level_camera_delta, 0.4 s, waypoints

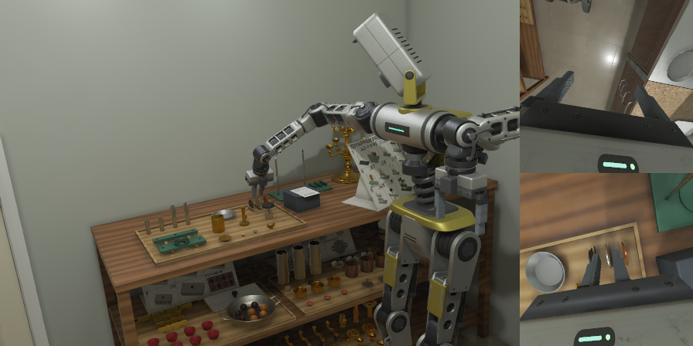R -71 695 2080, -17 91 38, 91 0 42, 22. L 420 475 1101, 0 100 0, 41 0 -91, 110. Base. Camera 774, -2 28 96, 100 9 0

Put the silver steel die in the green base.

R500528499 L500500500 B500500500
